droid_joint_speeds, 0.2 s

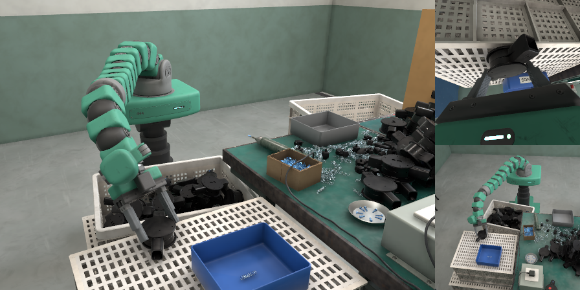R joints 43 33 -11 -4 24 22 -46, 872 -273 -2, 61 22 -76, -35 94 -1, 75. Torso joints 191. Camera 1513 -467 473, -81 43 -40, 46 89 0

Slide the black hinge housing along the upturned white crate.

[-0.10, -0.01, 0.08, 0.02, 0.09, 0.00, -0.13, 0.18, 0.021]
